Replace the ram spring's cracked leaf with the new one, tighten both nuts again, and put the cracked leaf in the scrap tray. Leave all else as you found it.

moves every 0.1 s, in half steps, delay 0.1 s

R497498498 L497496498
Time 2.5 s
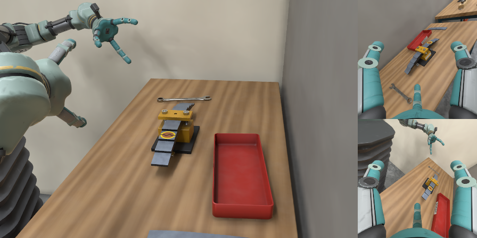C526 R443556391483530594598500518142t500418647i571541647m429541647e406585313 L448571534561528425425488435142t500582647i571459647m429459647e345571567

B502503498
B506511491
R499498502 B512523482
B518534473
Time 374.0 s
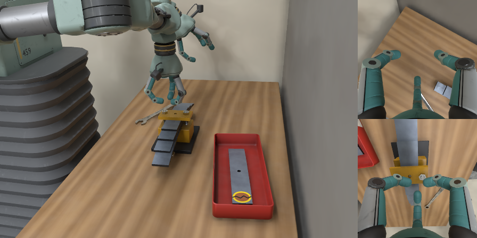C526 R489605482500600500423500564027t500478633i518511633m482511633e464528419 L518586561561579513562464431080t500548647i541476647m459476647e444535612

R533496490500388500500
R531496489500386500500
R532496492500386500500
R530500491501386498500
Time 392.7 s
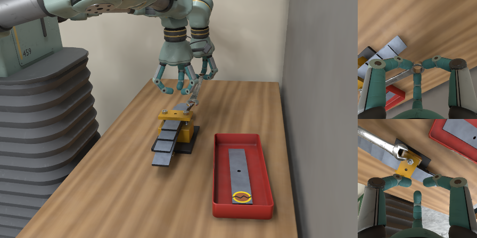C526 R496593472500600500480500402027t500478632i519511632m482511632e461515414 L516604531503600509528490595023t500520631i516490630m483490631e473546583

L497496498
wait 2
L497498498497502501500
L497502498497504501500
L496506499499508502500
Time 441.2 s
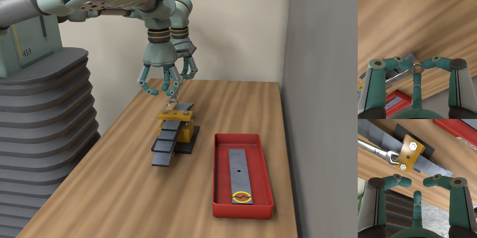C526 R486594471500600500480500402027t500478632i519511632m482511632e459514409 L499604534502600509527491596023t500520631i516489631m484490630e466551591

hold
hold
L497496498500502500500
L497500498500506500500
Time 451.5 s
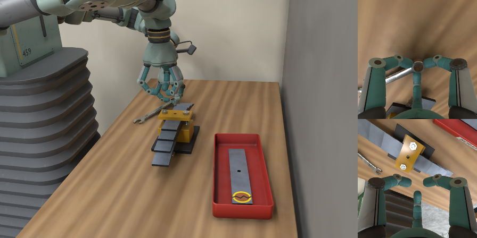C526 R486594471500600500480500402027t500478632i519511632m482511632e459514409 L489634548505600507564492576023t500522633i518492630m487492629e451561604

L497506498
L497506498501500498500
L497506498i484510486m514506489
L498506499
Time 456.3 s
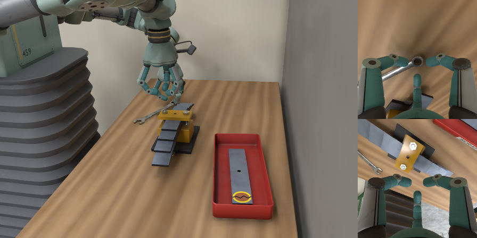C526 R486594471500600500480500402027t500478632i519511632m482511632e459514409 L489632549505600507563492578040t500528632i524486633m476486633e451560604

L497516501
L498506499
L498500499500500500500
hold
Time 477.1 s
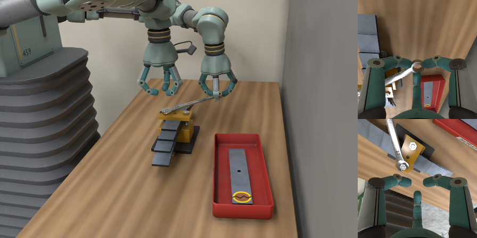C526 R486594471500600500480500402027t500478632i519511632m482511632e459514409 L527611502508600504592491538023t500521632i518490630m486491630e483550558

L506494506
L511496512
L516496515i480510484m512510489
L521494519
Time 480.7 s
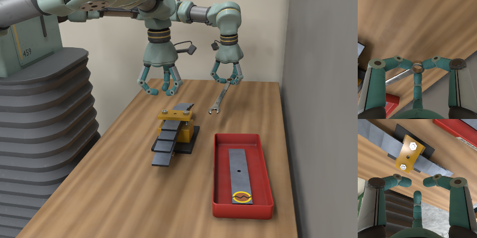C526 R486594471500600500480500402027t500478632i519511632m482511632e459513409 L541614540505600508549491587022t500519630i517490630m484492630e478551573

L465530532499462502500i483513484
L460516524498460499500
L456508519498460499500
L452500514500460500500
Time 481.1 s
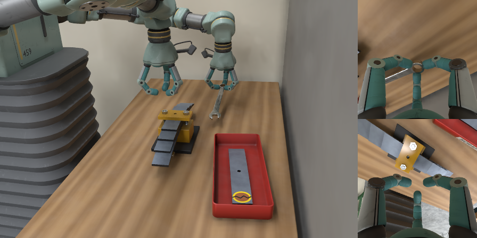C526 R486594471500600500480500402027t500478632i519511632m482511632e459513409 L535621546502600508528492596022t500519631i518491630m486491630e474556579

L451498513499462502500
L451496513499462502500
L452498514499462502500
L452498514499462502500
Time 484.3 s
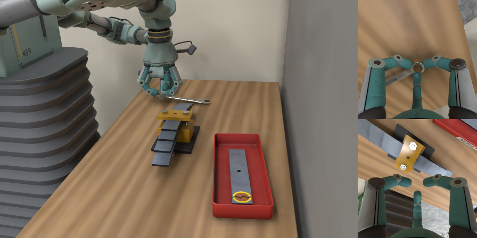C526 R486594471500600500480500402027t500478632i519511632m482511632e459514409 L476632560492600502404491528022t500520632i518491630m486491630e432577609

hold
L497498498
hold
Li482509486m513502492
hold
L498500499
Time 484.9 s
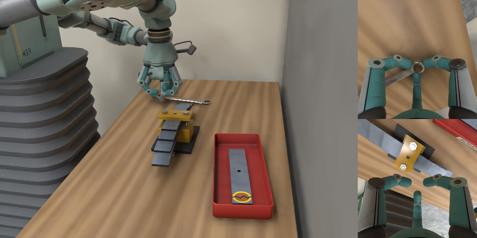C526 R486594471500600500480500402027t500478632i519511632m482511632e459514409 L476633560492600502404492528023t500520633i518491630m486491630e431578609

L498504499
L498506499
L498506499
L498506499
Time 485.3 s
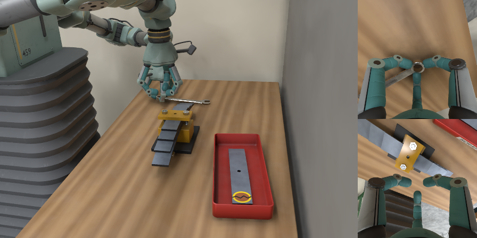C526 R486594471500600500480500402027t500478632i519511632m482511632e459514409 L476635560492600502404492528023t500521633i518491630m486491630e431578609

L496506499t501492495i483508487
L496506499m512501492
L496506499t501492494m512501493
L498506499i482508487
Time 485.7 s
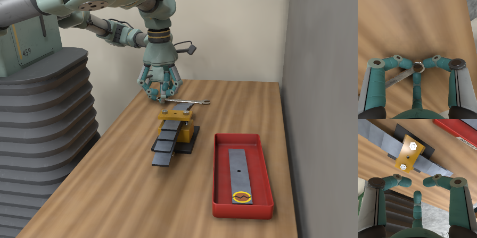C526 R486594471500600500480500402027t500478632i519511632m482511632e459514409 L476636560492600502404492528023t500521633i518491630m486491629e431579608

L498506499
L498506499501500503500
L498496499502500501500
hold
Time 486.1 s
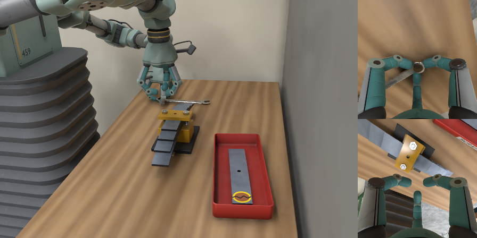C526 R486593471500600500480500402027t500478632i519511632m482511632e459514409 L476637560492600502404492528023t500521633i518491629m486491629e431580608

Lt501491493
hold
hold
hold
Lt500495497i490504495m506501498
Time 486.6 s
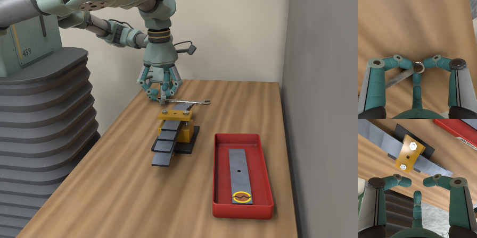C526 R486594471500600500480500402027t500478632i519511632m482511632e459514409 L476637560492600502404492528023t500521633i518491629m486491629e431579608

Lt500500501i499500500m501500500
Lt500502500i501500500m499499500
Lt500503500i502499500m498499500
Lt500504499i503499500m496498500
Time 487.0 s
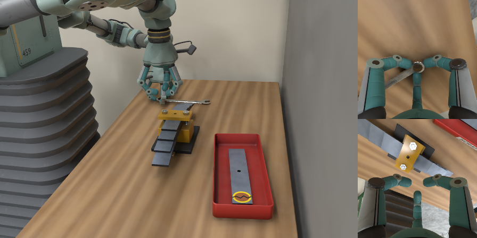C526 R486594471500600500480500402027t500478632i519511632m482511632e459514409 L476637560492600503404491528025t500522633i519490630m485491629e431579608

Lt500507500i505497501m494497501
Lt500504500i505496502m494497502
Li502498502m495497503
Li501499502
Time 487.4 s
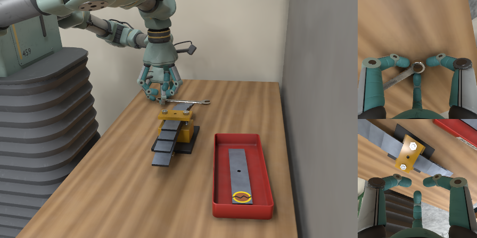C526 R486594471500600500480500402027t500478632i519511632m482511632e459514409 L476637560492600503404491528037t500528633i524487631m479488630e431579608

Li501499502m497499502
hold
Li501498502m497499502
Li502498502
Lm497498502
Li502498502m496498502
hold
Li502498502
hold
L497502498500496500500i503497502
L495502497500492500500e494520491
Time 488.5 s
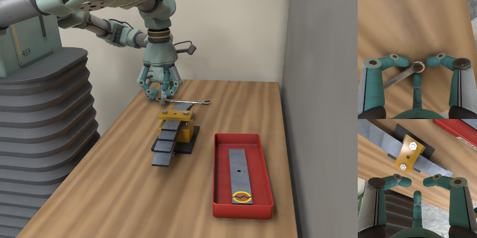C526 R486594471500600500480500402027t500478632i519511632m482511632e460514409 L476636560492600502404491528040t500528633i523487633m476486632e431579608

L494504498500490500500t500498499i499500500m501501500e493526488
L494506498t500496498i495503498m505503498
L494508498t500494497i492505496m508505496
Lt500495498
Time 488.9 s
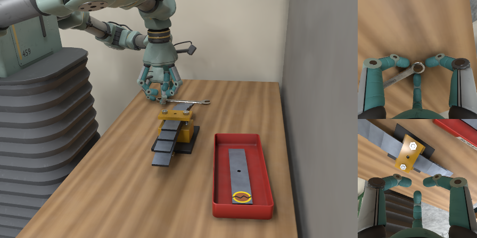C526 R486594471500600500480500402027t500478632i519511632m482511632e459514409 L476637560492600502403492523034t500525632i521488631m478487631e430582607

Lt500502501i503498502m498499502
Lt500503502i506497504m495497504
Lt500498499i497502500m503502500
Lt500489495i487507494m512507494
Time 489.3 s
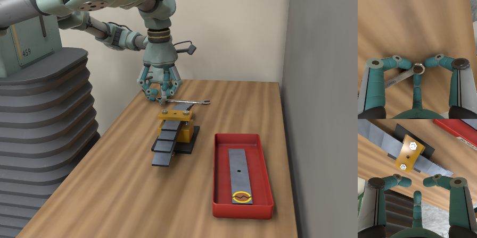C526 R486593471500600500480500402027t500478632i519511632m482511632e459514409 L475637560492600502403492523030t500525632i519489630m481489630e430582607

Lt500484491i481511487m519511487
Lt500487493i483510489m517509489
hold
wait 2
R501498498 L497492501i483509488
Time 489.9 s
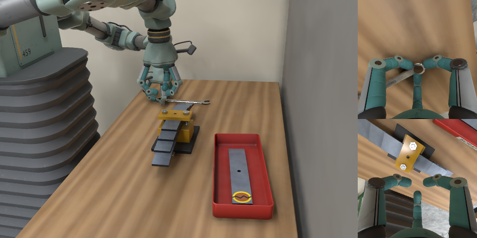C526 R486594471500600500480500402027t500478632i519511632m482511632e459514409 L476637560492600502403492523023t500521631i516491630m484491630e430582607

R503498499 L496482499
R507498500 L498464499
R510498499 L497450498
R511498498 L499434497
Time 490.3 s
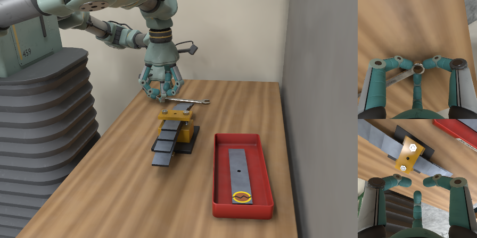C526 R487594472500600500480500402027t500478632i519511632m482511632e460514410 L475634560492600502403491523023t500521631i516490631m484490631e430581608

R511496498 L501422496500504500500i483510486m517510486
R512496500 L507412490500512500500
R512498500 L510406485500520500500
R513498499 L517402478498530499500
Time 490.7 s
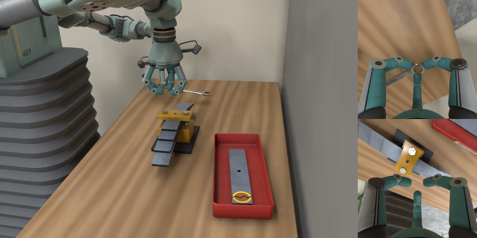C526 R490593472500600500480500402027t500478632i519511632m482511632e460514411 L476620559491600502404491527023t500520630i516490631m483490631e434575609

R513498499 L524404470499538497500
R513498499 L527414465499544497500e561442483
R512498500 L527430465499546497500e556446479
R512498500 L529450466498546499500e549452480
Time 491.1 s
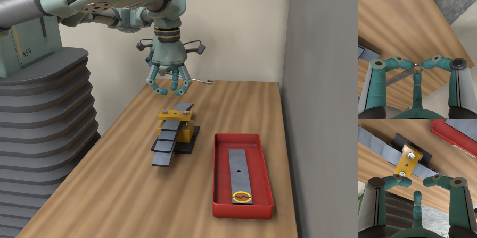C526 R493594472500600500480500402027t500478632i519511632m482511632e460515412 L481605554493600504413492549023t500520630i516490631m483490631e444565607

R512496500 L529470466498546499500t500489494i483511486e545458479
R510498499 L529486466498546499500
R510498499 L527492465499546497500
R507496497 L527494465499546497500e535484472
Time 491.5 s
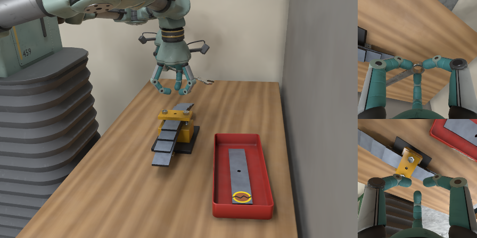C526 R495594472500600500480500402027t500478632i519511632m482511632e461515413 L486600548494600505430492571023t500520630i515490631m483490631e453557604

R504496498 L527496465499546497500e536480471
L529496466499546497500t500489495m518509485e533484471
L527498465501546498500
L527494465501546498500
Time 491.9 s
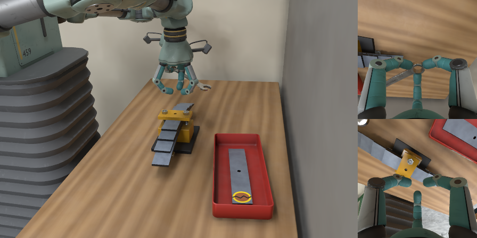C526 R496594472500600500480500402027t500478632i519511632m482511632e461515414 L492600543496600507453492588023t500520630i516490631m483490631e459554599

L526496467501546498500
L525498469500542500500
L523500472500538500500
L519506474500532500500
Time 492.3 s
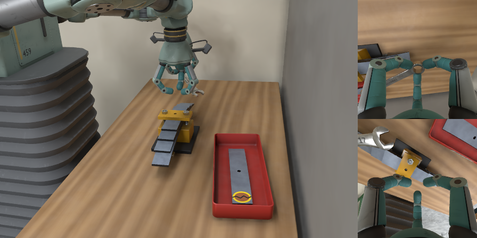C526 R496594472500600500480500402027t500478632i519511632m482511632e461515414 L497600537498600508479491597023t500520631i516490631m483490631e464552594

L516510479501528498500
L511516483500522500500
L509514487500518500500
L505510489500512500500
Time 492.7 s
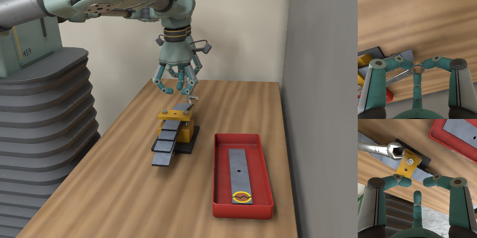C526 R496593472500600500480500402027t500478632i519511632m482511632e461515414 L501603534500600509496491599023t500520631i516490631m483490631e467552590

L503506492500508500500
L501500496498504499500
hold
L497496498
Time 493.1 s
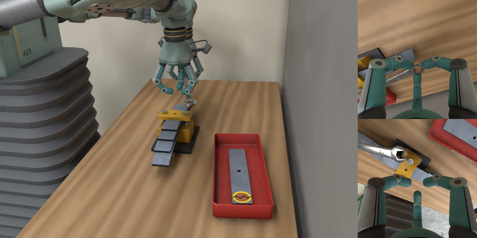C526 R496593472500600500480500402027t500478632i519511632m482511632e461515414 L502605533500600509501491600023t500520631i516490631m483490631e468553588

hold
L497496498500500500500
Lt500490495i483512485m518509485
L498498499500502500500
L497502498500506500500
L497506498499510502500
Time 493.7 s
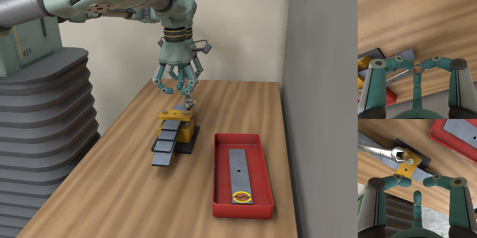C526 R496593472500600500480500402027t500478632i519511632m482511632e461515414 L501605533500600509501491600023t500521631i516490631m484490631e468553588

L497510498497512501500
L498514499
L498516499
L497514498500502500500
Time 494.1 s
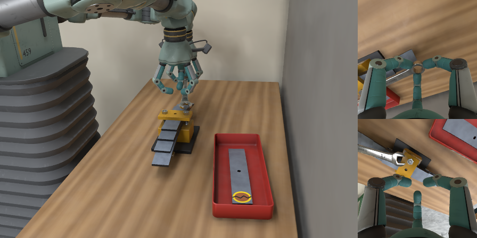C526 R496593472500600500480500402027t500478632i519511632m482511632e461515414 L501607533500600509507491599023t500521631i516490631m484490631e468554589

L497510498
L497504498
hold
hold
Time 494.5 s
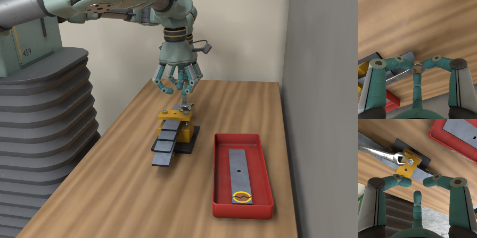C526 R496594472500600500480500402027t500478632i519511632m482511632e461515414 L501610533500600509508491599023t500521631i516490631m484490631e467556588

hold
L495496497
L492496495
L490498493500498500500
L493498493
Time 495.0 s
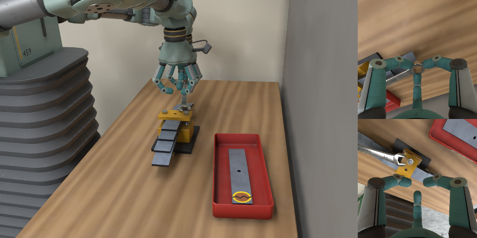C526 R496593472500600500480500402027t500478632i519511632m482511632e461515414 L501610532500600509508491599023t500521631i516491631m484490631e467556589

L497498493
L500498493
L500498493
L501496491
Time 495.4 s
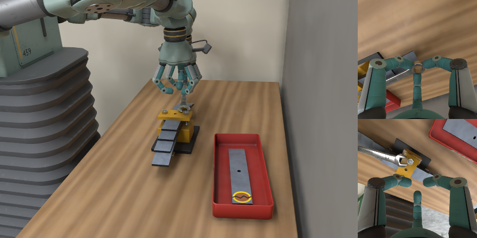C526 R496593472500600500480500402027t500478632i519511632m482511632e461515414 L501610531500600509507491599023t500521631i516491631m484491631e468556588

L499496490
hold
L497496493
L492496495500496500500
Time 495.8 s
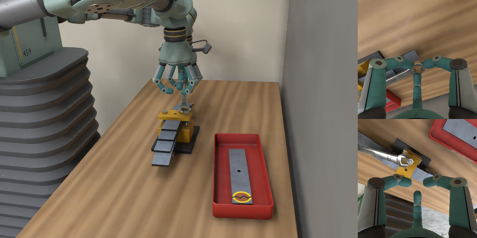C526 R496593472500600500480500402027t500478632i519511632m482511632e461515414 L501610530500600509507491599023t500521631i516491631m484491631e469556587

L487496494500494500500
L483496496498492499500
L483496496498490499500
L483496496500490500500
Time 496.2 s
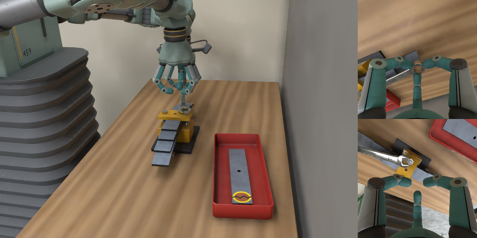C526 R496593472500600500480500402027t500478632i519511632m482511632e461515414 L499610530500600509503491600023t500521631i516491631m484490631e469557587

L484496495500490500500
L484496495500492500500
L484498495500492500500
L483496494500492500500t500490496i482510484m518508485
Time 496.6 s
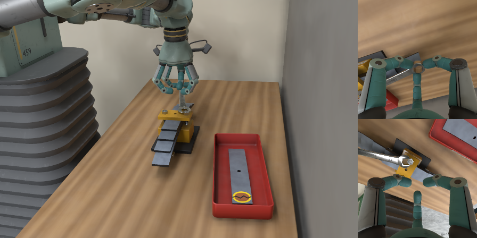C526 R496593472500600500480500402027t500478632i519511632m482511632e461515414 L497610529499600509498491600023t500521631i516491631m484490630e468557587

L487496491500492500500
L490496489500492500500
L494498487
L497498486
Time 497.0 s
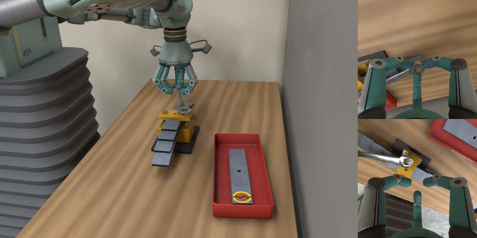C526 R496593472500600500480500402027t500478632i519511632m482511632e461515414 L495610528498600509493491599023t500521631i516491631m484490630e468558586

L500496488e508494491
L502496489e508492491
L502496489e508492491
Le506492494
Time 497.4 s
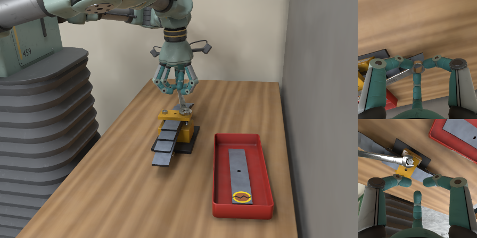C526 R496594472500600500480500402027t500478632i519511632m482511632e461515414 L496610526498600509492491599023t500521632i516491631m484490630e469557585

hold
L498496496498500499500
hold
hold
L504496498500504500500
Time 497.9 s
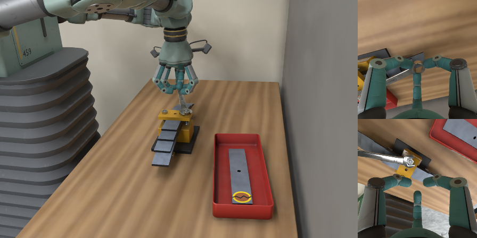C526 R496593472500600500480500402027t500478632i519511632m482511632e461515414 L496610525499600509492491599023t500521632i516491631m484490630e470556585

L510498499500508500500
L516498498500510500500
L516500498498512499500
L516498498498512499500
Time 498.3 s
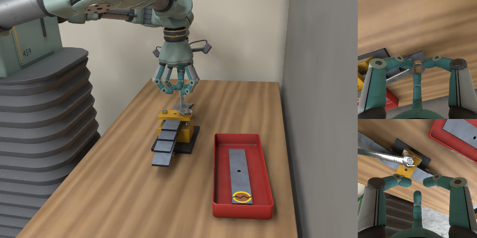C526 R496593472500600500480500402027t500478632i519511632m482511632e461515414 L498611526498600509496491600023t500521632i517491631m485491630e470556584

L517498499498512499500m516508487
L516496498
hold
Li481508484m515507488
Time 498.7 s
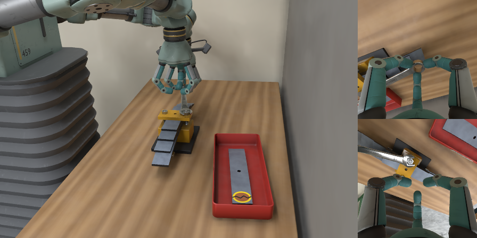C526 R496593472500600500480500402027t500478632i519511632m482511632e461515414 L500611526499600508502492600023t500521632i518492631m486491630e471556584

hold
Lm514506489
L501496498501500498500
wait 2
R498498499 L506496499
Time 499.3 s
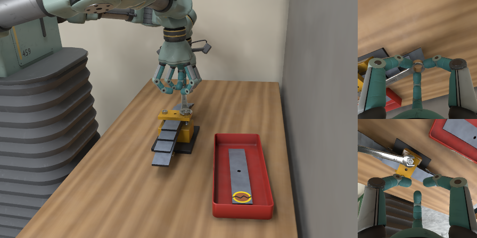C526 R496593472500600500480500402027t500478632i519511632m482511632e461515414 L500611526499600509503491600023t500521632i518492631m486491630e471555584

L508496498501502498500
L508496498501504498500
L508496498499504497500
L508496498
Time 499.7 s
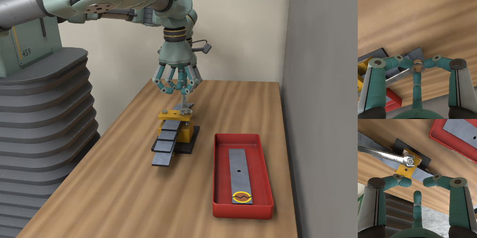C526 R496593472500600500480500402027t500478632i519511632m482511632e461515414 L501611526499600509504491600023t500521632i518491631m486491630e471555583

Lt500490494m513506490
hold
hold
L506496499501502498500
L508496498
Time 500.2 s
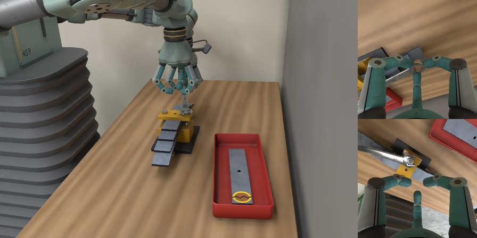C526 R496593472500600500480500402027t500478632i519511632m482511632e461515414 L501611526499600508505492600023t500521632i518491631m486491630e471555583

L510496499501504498500
L510496499500504500500
L508496498
hold
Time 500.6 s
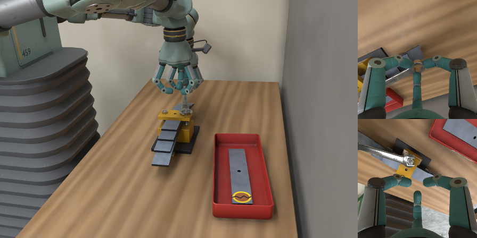C526 R496593472500600500480500402027t500478632i519511632m482511632e461515414 L502611526499600509508491599023t500521632i518491631m486491630e471555583

Li479508484
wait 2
L508494498t500492495i481506486m510505493
L510494499499502497500t500493496i483505488m508504495
L511496498t500494497i484505489m507503496
L513496499501504498500t500495497i485505490m506502497
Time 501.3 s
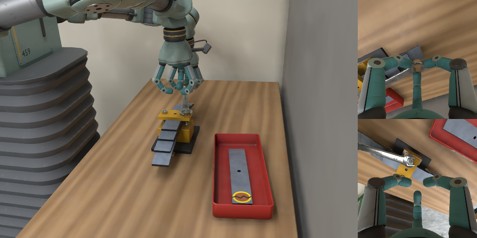C526 R496593472500600500480500402027t500478632i519511632m482511632e461516414 L502611526499600508509492599022t500521632i519491631m487492629e471555583

L513496499501502498500i485505490m505502497
Lt500496497m503501498
Lt500496498i485505491
Lm502500499
hold
Lm501500500
Li485505491
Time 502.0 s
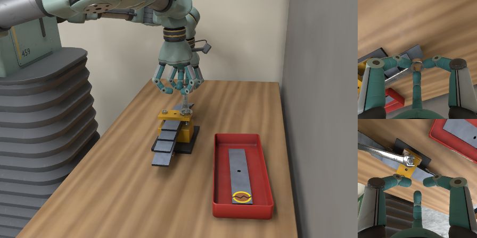C526 R496593472500600500480500402027t500478632i519511632m482511632e461516414 L503611525499600509510492599023t500521632i520490631m488492629e472555583

Li486505491
L510496499t500497498
L513496499499502497500
hold
L514496500501504498500
Lt500496497m500499500
hold
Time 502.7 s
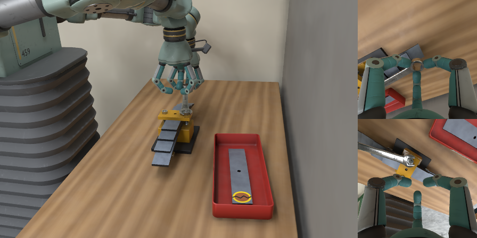C526 R496593472500600500480500402027t500478632i519511632m482511632e461516414 L503611525499600509512492599023t500521632i521490631m488492629e472555583

L512496500501500496500t500497498m502503497
Li484505491
hold
Lt500496497i483505490m502502498
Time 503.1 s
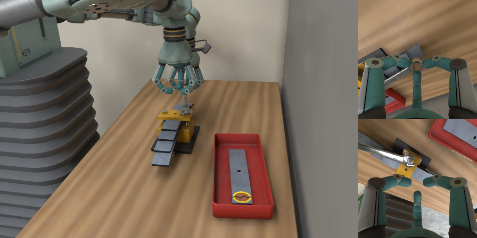C526 R496593472500600500480500402027t500478632i519511632m482511632e461516414 L503611525499600509512491599023t500521632i521489631m488493628e472555582

hold
Lm502501499
L514496500
L516496501499502497500m502500499
L517494499
L519494500499504497500t500495496i486507494m503502497
hold
